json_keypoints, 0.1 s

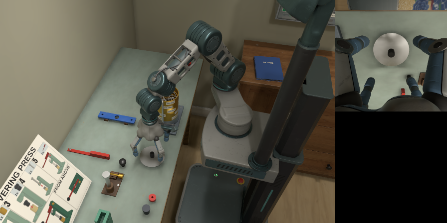R 370 169 886, 0 0 -100, 68 73 0, 123, tips 0 -71 157, 71 0 158, 0 71 158, -71 0 158. Base. Camera 109 864 1878, 18 -66 -73, -96 -27 0
{"arm": {"points": [370.0, 169.5, 1005.9, 321.4, 116.9, 885.9, 418.9, 222.1, 886.0], "thumb": [0.0, -71.1, 157.3], "index": [71.4, 0.0, 157.9], "middle": [0.0, 71.3, 157.8], "ring": [-71.0, 0.0, 157.6]}, "base": [0.0, 0.0, 0.000]}

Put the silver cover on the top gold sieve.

{"arm": {"points": [370.0, 169.4, 991.9, 329.2, 125.1, 871.8, 411.3, 213.7, 872.0], "thumb": [0.0, -59.1, 157.3], "index": [60.4, 0.0, 157.9], "middle": [0.0, 60.3, 157.8], "ring": [-59.0, 0.0, 157.6]}, "base": [0.1, 0.3, 0.000]}
